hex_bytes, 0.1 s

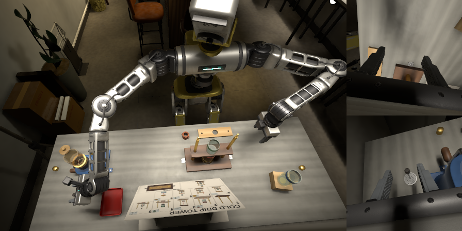R -446 805 95, -76 64 -6, -8 0 100, 50. L 414 782 361, 0 100 0, 8 0 -100, 74. Base. Camera 1705, -1 86 52, 100 2 0

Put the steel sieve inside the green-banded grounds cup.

7EB80082D8008008008C1800800800800800800539800800800
